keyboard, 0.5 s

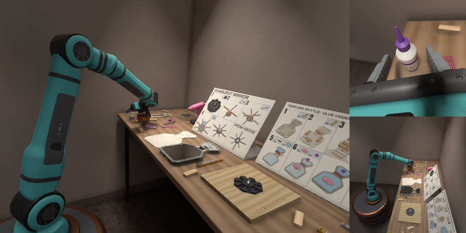R -275 343 1323, -64 50 58, 67 0 74, 76. Base. Camera 408, 1 27 96, 100 -6 0

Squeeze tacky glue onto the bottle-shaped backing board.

> r1 x40
